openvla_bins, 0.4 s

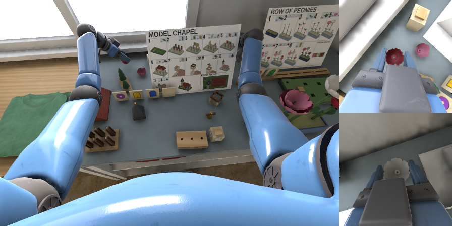R 390 -404 865, 4 -29 96, 100 4 -3, 72. L -247 -314 806, 46 11 88, 59 70 -40, 49. Base. Camera 625, 0 -49 -87

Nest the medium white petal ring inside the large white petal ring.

122 128 87 72 120 100 169 130 131 59 127 130 127 109 128 128 128
